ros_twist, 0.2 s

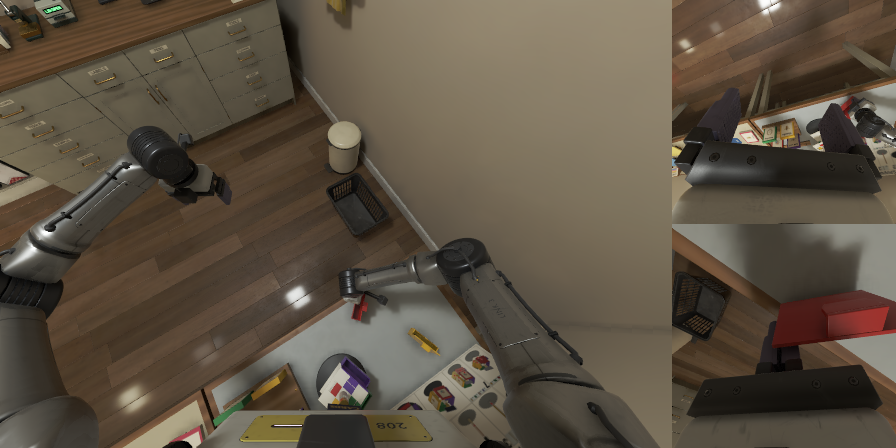R 293 -80 70, -5 -20 -98, -97 24 0, 2. L 494 325 443, 0 0 -100, 0 -100 0, 94. Base. Camera 215 0 984, 35 0 -94, 0 -100 0

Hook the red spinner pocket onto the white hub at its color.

right_twist: {linear: {x: -0.128, y: 0.085, z: 0.112}, angular: {x: 0.01, y: -0.01, z: -0.31}}
right_gripper: {position: 0.000}
left_twist: {linear: {x: 0.000, y: 0.000, z: 0.000}, angular: {x: 0.00, y: 0.00, z: 0.00}}
left_gripper: {position: 0.094}
cmd_vel: {linear: {x: 0.000, y: 0.000}, angular: {z: 0.00}}
